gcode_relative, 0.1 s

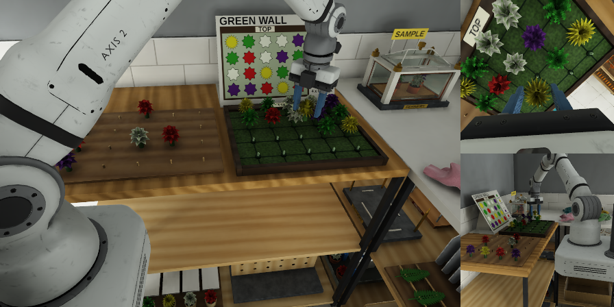R 458 -512 119, 0 0 -100, -68 -74 0, 52. Base. Camera -199 -246 499, 78 -7 -62, -8 -100 2

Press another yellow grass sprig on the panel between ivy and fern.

G91 G1 X-0.1 Y-0.1 Z-11.7 A0.0 B0.0 C0.0 S40.5
